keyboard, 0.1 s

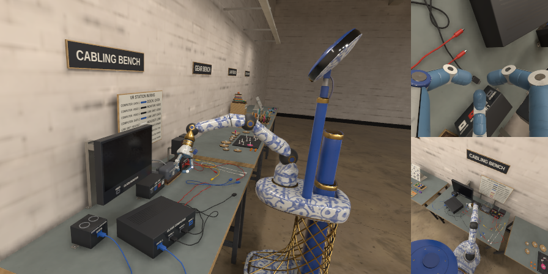R -112 522 1271, -22 84 -50, -96 -27 -3, 23, tips 0 -20 133, 17 10 133, -17 10 132. Base. Camera 702, 1 24 97, 100 -6 0

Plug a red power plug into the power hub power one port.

> d1 f10 w1
